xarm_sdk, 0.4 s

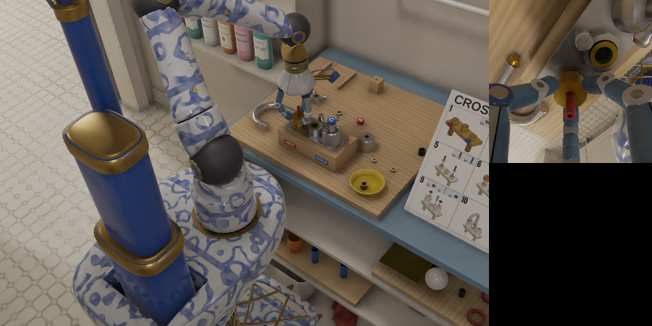R 390 40 857, 1 -1 -100, -99 -11 -1, 29, tips 0 -22 145, 19 11 146, -19 12 146. Base. Camera -485 -652 1799, 49 52 -70, 65 -76 -10
arm.set_servo_cartesian([390.4, 39.8, 857.4, -179.7, -0.3, -83.6])
arm.set_gripper_position(172)
arm.move_thumb(0.0, -22.5, 145.2)
arm.move_index(19.2, 11.0, 145.9)
arm.move_middle(-19.4, 11.7, 145.7)
base.move(0.0, 0.0, 0.0)

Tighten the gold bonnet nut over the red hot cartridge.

arm.set_servo_cartesian([390.4, 39.9, 857.2, -179.6, -0.4, -85.7])
arm.set_gripper_position(201)
arm.move_thumb(0.0, -25.7, 145.8)
arm.move_index(21.3, 12.5, 146.5)
arm.move_middle(-21.4, 13.4, 146.2)
base.move(0.1, 0.0, 0.0)
